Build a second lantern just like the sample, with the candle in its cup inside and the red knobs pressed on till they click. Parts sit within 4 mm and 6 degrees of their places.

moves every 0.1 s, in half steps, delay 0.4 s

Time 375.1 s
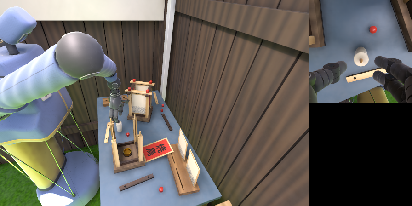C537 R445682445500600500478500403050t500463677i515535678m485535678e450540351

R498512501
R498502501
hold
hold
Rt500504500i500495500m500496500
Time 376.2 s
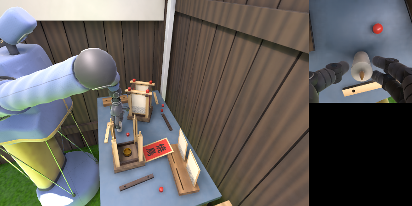C537 R445696445500600500478500403036t500470677i515528678m485529678e457551355

Rt500512495i500495496m500494497
Rt500510496
Rt500510497i500491498m500491498
Ri500491498
hold
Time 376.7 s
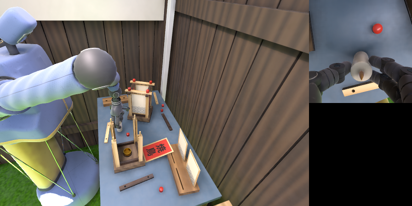C537 R445696445500600500478500403029t500474677i515525678m485525678e457551355

hold
R497474502
R498448501
R500420500e467446477
R501402497e456434472
R502394492498498501500e452434463
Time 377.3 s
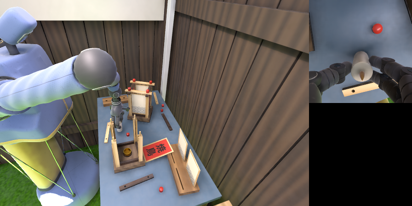C537 R445696445500600500478500403028t500474676i515524678m485525678e457551355

R506394484498496501500e448440453
R510396476500494500500e443444447
R513396469500494500500e440448442
R516402457498492501500e441456439
R519412447498490501500e440466435
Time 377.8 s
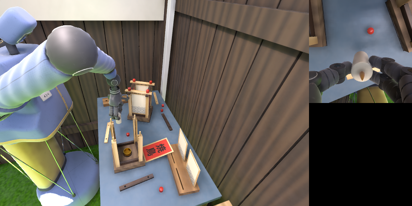C537 R446672443500600500479500402028t500474676i515524678m485525678e447536349

R526422436498488501500e441474429
R531434425498486501500e443484428
R535452414498484501500e447494427
R535470407497484499500e453504428
R537488406497482499500e462512431
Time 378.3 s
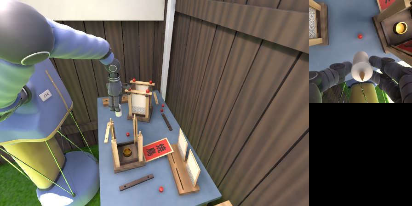C537 R450647431500600500486500401028t500474676i515524678m485525678e430522332

R539506405497482499500e470522436
R536528409497484499500e481532440
R531548418497486499500e493540449
R521574446497490499500e512544465
R511594473499494498500e529550482
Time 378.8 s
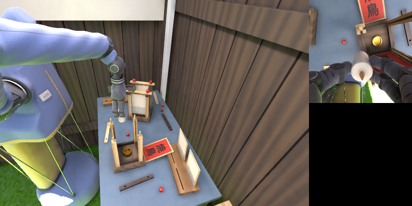C537 R461638407500600501502501400028t500474676i515524678m485525678e416521312

R503604491e541554493
R499604498e545554498
R497598502499500498500
R497588502
R497562502e529558489
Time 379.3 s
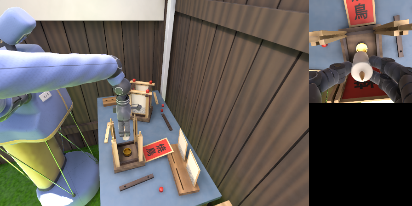C537 R467657391499600500512500401028t500474676i515524678m485525678e416532301

R497538502e521560481
R497516502e510540483
Re504516492
hold
hold
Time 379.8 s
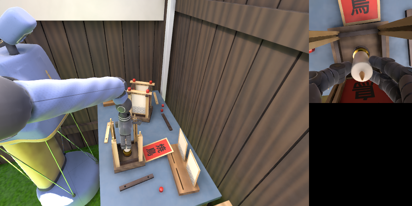C537 R467679391499600500512500401028t500474676i515524678m485525678e427546302

hold
R497502499
R496504501
R497504502
R497502502
